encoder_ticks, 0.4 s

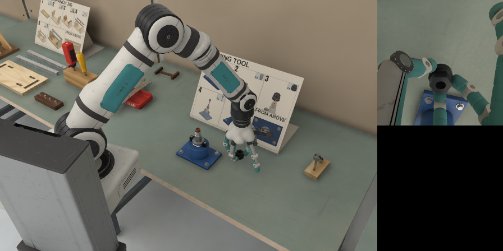R joints 41 40 105 0 35 -169, 455 -336 880, 0 0 -100, -62 79 0, 27, tips 0 -21 146, 89 -29 145, 13 18 146, -13 17 146, -89 -29 145. Torso joints 731. Base. Camera -519 -584 1864, 70 32 -64, 38 -92 -5
2509,2504,3248,2051,2443,126,27,0,-21,146,89,-29,145,13,18,146,-13,17,146,-89,-29,145,731,0,0,2048

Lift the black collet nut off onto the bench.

2508,2559,3235,2051,2396,126,12,0,-13,142,89,-29,145,6,12,142,-7,11,142,-89,-29,145,731,0,0,2048
